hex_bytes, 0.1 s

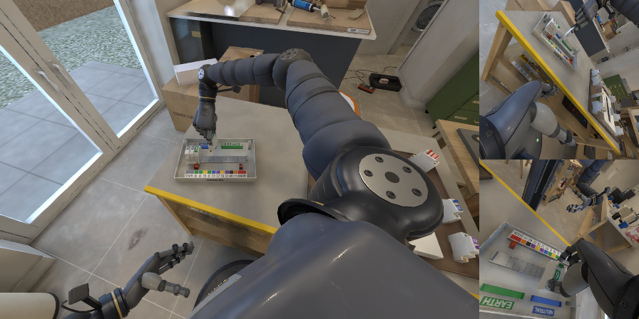R -110 506 494, 0 100 0, -17 0 -98, 26, tips 15 18 124, 16 73 125, 6 45 62, -10 42 56, -22 42 51. L -132 520 56, 98 18 9, 16 -42 -89, 96, tips 15 12 123, 21 -106 124, 4 -106 125, -13 -107 122, -28 -104 102. Base. Head -43 53. Camera 636, 0 80 61, 100 0 0

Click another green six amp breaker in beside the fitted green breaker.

7908318757F77E978CE48800800800800800800800800800800800800800800800800800800800800800000800800800800800800800800800800800800800800800800800800800800
